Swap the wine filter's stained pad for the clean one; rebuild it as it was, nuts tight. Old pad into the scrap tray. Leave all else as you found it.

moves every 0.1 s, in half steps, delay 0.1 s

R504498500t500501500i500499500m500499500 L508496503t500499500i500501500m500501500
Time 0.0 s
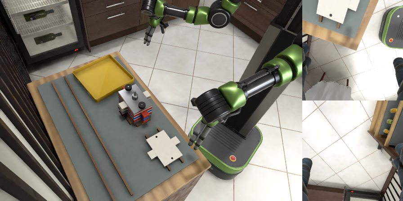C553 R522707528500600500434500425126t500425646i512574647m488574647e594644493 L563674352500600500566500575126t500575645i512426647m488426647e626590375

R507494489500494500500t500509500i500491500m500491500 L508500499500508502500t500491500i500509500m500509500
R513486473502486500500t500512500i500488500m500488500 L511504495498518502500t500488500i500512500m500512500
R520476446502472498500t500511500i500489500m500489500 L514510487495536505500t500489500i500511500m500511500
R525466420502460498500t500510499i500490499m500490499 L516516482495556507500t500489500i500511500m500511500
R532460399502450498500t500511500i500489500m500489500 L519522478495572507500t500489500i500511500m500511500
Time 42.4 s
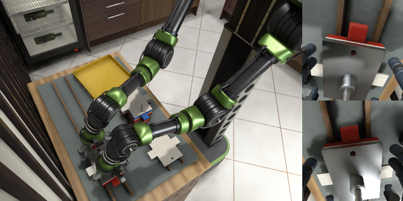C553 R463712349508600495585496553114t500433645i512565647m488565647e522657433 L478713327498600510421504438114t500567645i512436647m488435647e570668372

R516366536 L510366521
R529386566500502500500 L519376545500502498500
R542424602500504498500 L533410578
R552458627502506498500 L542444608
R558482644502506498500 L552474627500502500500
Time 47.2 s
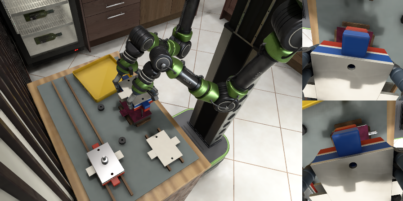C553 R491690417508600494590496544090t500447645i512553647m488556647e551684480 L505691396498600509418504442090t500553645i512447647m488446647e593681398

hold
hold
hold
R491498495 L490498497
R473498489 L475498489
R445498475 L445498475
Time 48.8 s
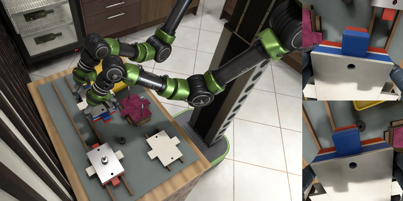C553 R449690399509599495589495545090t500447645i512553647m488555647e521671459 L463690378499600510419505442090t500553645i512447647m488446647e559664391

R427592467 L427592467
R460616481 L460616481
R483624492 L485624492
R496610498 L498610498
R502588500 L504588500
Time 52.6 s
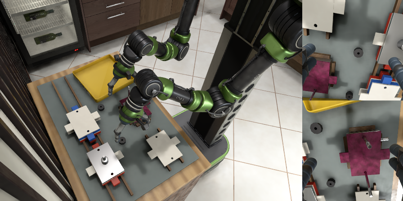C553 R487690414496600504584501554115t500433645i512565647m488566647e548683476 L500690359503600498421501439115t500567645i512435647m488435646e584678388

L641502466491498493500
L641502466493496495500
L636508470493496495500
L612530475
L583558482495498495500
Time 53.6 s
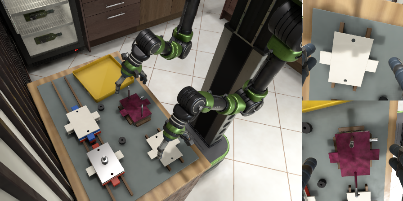C553 R492690416496600506584500555115t500433645i512565647m488566647e551684479 L537704349508599491422500437115t500567645i512435647m488435646e618685396

L502518502
hold
hold
hold
hold
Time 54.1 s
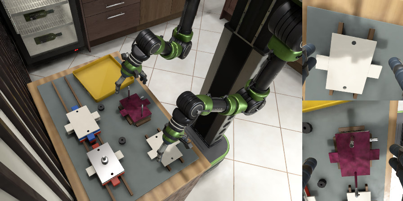C553 R492690416496600506584500555115t500433645i512565647m488566647e551684479 L537709349508599491422500437115t500567645i512435647m488435646e620685397

R502508500t500502501m500499500 L502510502500502500500t500497501i500501500m500502501
R502522500t500509502i500495501m500494501 L502524502500504500500t500490502i500506501m500508502
R504546500t500502500i500499500m500499500 L502546502500506500500t500497501i500501500m500502501
R504566502t500509501i500493501m500493501 L500560502498508500500t500491501i500506501m500508501
R504584502t500498499i500500499m500500499 L500560502498508500500t500503499i500499499m500498499
R502592502t500505501i500496501m500495501 L502552502t500496500i500503500m500502500
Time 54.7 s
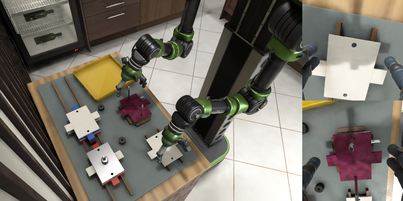C553 R492697416496600506584500555103t500440647i512561648m488561647e553684482 L537716349508599490420500440102t500559647i512439648m488441648e622685398

R502594502t500496499i500503499m500502499 L502534502500504502500t500505499i500498499m500496499
R502590502i500502499
R502574502
R502554502
R502532500
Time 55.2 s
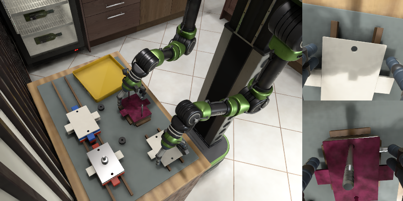C553 R493714416496600506584500555107t500437646i512562647m488562647e558685488 L537721349507599490419500441108t500563646i512438647m488438647e625685399

hold
hold
hold
hold
Rt500504500i500496500m500495500 Lt500497500i500504500m500504500
Rt500511500i500488500m500488500 Lt500489500i500512500m500511500
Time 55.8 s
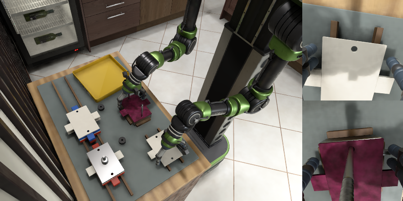C553 R493717416496600506584500555108t500437646i512562647m488562646e559685489 L537721349507599490419500441109t500564646i512438647m488438647e625685399

Rt500511500 Lm500511500
Rt500503500i500497500m500497500 Lt500499500i500501500m500501500
Rt500507501i500495501m500494501 Lt500496500i500503500m500503500
Rt500514501i500490501m500490501 Lt500489501i500508501m500508501
R500496502t500515501i500489501m500489501 L502496500t500484500i500512500m500513500
R500486502t500516500i500488500m500488500 L502484500500498500500i500512501
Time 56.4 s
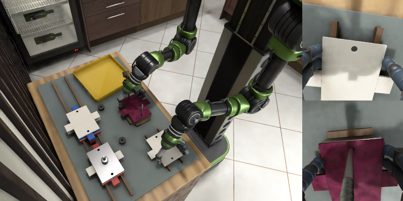C553 R493717416496600506584500555090t500445646i512553647m488553647e559685489 L537721349507599490419500441091t500555646i512447647m488446647e625685399

R500472504 L502470502t500485500i500513500m500513500
R502454502m500487500 L502450502500496500500
R502438502i500487500 L502434502500494500500
R502426502 L504422502500492500500t500485500
R500420502 L504416502500492500500
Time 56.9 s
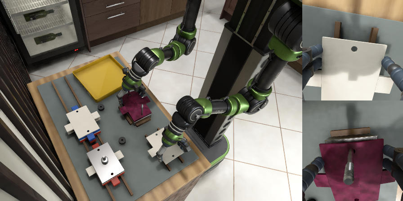C553 R493710416496600506584500555089t500447646i512553647m488553647e558685488 L537714349507599490420500440090t500554646i512447647m488446647e623685399

R500418502 L504416502500492500500
R502418502 L504414504500492500500
R502416502 L499414510500492498500
R502412502 L494416519
R497406508500502500500 L477428538500496498500
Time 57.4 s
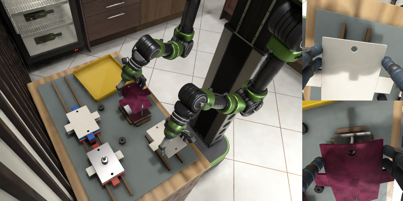C553 R493695416496600506584500555088t500447646i512552646m488552647e554685482 L537698350508599491424500435090t500554645i512447647m488446647e617685396

R488408519500506500500 L463444558500498500500
R466430548502516500500 L448466579500500500500
R446462578502528500500 L439484591500504500500
R430490602504536500500 L434496599
R422508614504542500500t500513500i500491501 L432502601500506500500
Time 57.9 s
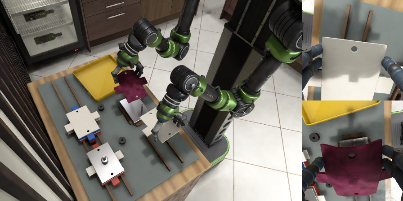C553 R487681423496600507588500547086t500448646i512551646m488552646e547683476 L529689362508599490424500435090t500554645i512447647m488446647e607684394

R418516619504542500500 L432504603500506500500
R418520619504544502500 L432506601502506500500
R416520619506544503500 L432506601502506500500
R418522619506544503500 L432504601502506502500
R418526619506544503500 L432504599502506502500
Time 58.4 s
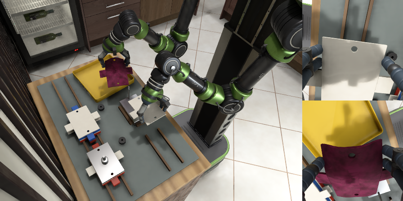C553 R471685446499600510598499520086t500448646i512551647m488552646e545684480 L515690381508599490421500438090t500554645i512447647m488446647e598683396

R420536615506542503500 L436504595500506502500
R430560602504536502500 L448504579500506500500
R442584584504530502500 L461502560
R463604556502520502500 L478500536
R480610532502512502500
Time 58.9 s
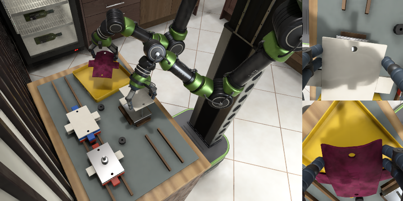C553 R457695466501599512600500495086t500448646i512551647m488552646e543683483 L504691397508599489419500441090t500554645i512447647m488446647e589680401

R494594513
R502570504 L502498500502500502500
R502540500
hold
hold
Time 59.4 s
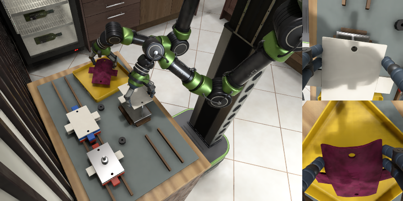C553 R455710469501599513600500491086t500448646i512551647m488552646e549684486 L503691399507599490419500441090t500554645i512447647m488446647e587680402

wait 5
L504500498
R504496498
hold
hold
hold
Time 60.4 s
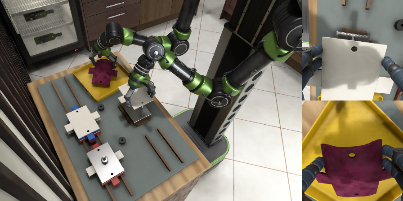C553 R455710469501599513600500491086t500448646i512551647m488552646e549684486 L504692399507599490419500441090t500554645i512447647m488446647e588680402

hold
R500510498 L504504500500502500500
R498524498500500498500 L504508500
R498542498 L504512500
R500552498 L504514498
R502554498 L504514498
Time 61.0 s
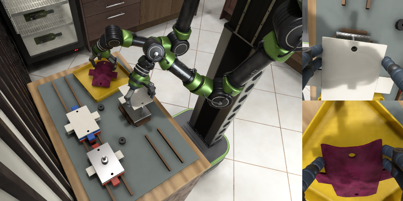C553 R454714468502599513600500491086t500448646i512551647m488552646e549684486 L504693399507599490419500442090t500554645i512447647m488446647e588680402

R502546498 L504514498
R502530500 L502512500
L502510500
R502504500
hold
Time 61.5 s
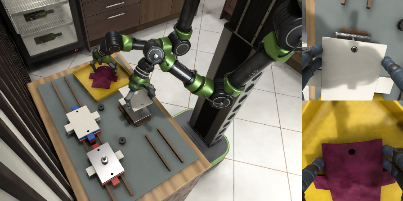C553 R454722468502599513600499491087t500448646i512552647m488552646e551685487 L504695399507599490419500442090t500554645i512447647m488446647e590680401

R502498498502500502500
hold
hold
hold
Rt500510501i500492500m500491501 L502500498502500502500
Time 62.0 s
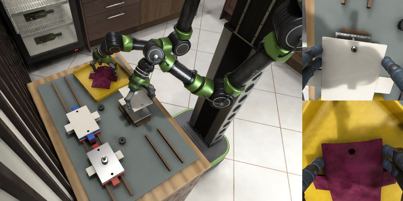C553 R454722468501599513600500492087t500448646i512552647m488552646e551685487 L504696399507599490419500442090t500554645i512447647m488446647e590680401

R502498500t500503500i500497500m500497500 L502504498
R502496500t500499500i500501500m500501500 L502512498
R502494500t500499500i500502500m500502500 L504522498
R502486500t500498500i500502500m500503500 L504540500
R502478500t500497500i500503500m500503500 L504556500
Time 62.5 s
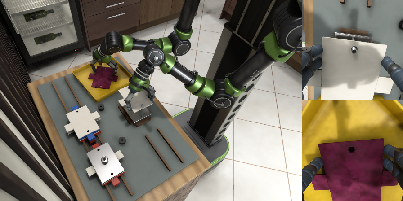C553 R454722468501599513600500491093t500444645i512555647m488555646e551685487 L504698398506599491419500442090t500554645i512447647m488446647e591681401

R502458500t500491500i500509500m500508500 L504568500
R504440500t500493500i500507500m500507500 L502572500
R504426500i500504500 L502570500
R504422498m500501500 L502564498
R502432498 L502550498
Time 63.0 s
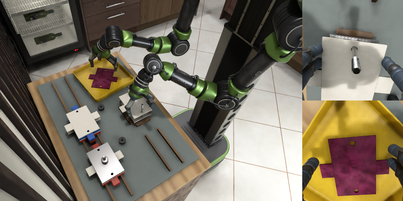C553 R454712468501599513600500491108t500437645i512562647m488563647e550684486 L504711399507599491419500442090t500554645i512447647m488446647e595682400

R502448498 L502536498
R502470500 L502522500
hold
hold
hold
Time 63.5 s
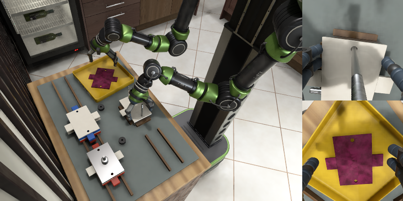C553 R454705468501599513600500491108t500437645i512562647m488563647e546684485 L504717398506599491419500442090t500554645i512447647m488446647e597682400

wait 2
R502484500t500497500i500503500m500503500 L504498498t500492500i500506500m500506500
R502468498 L504496498t500499500i500500501m500500501
R499438488498498500500 Lt500501500i500499500m500499500
R495418471498494498500 L502494500t500503500i500497500m500497500
R485418436494488497500 L502486500t500504500i500497500m500497500
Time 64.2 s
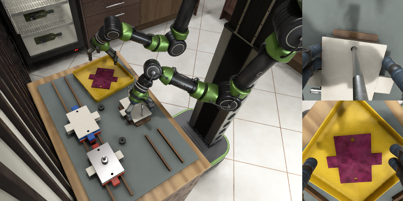C553 R454701468501599513600500492114t500434645i512565647m488565646e545684485 L504717398506599491419500442093t500555645i512446647m488445647e597683400

R477434403492480497500 L502476500t500508500i500492500m500493500
R470458376491474495500 L502454500t500510500i500490500m500491500
R468478361489472495500 L502434500t500507500
R468490363489472495500 L500412500
R471494372488474497500 L500400498
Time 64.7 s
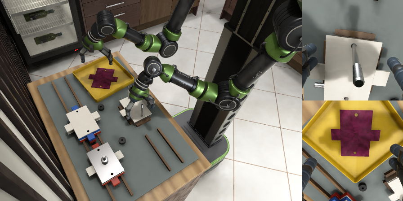C553 R449690451502600509600497504114t500433645i512565647m488566646e532680477 L504711398506599491419500442113t500566645i512436647m488436647e596682400

R478496399490480499500 L494398497
R487496426494486499500 L493406495
R493498457496492500500 L490424497
L492444497
R501498492498498500500
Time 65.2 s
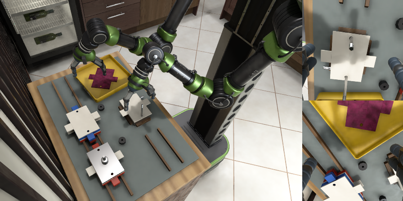C553 R445689431503600504598496517114t500433645i512565647m488566646e525676470 L502693398506599491419500442115t500566645i512435647m488435647e588680401

hold
L502494498
hold
hold
hold
R499498490500498500500 L491498495502500500500
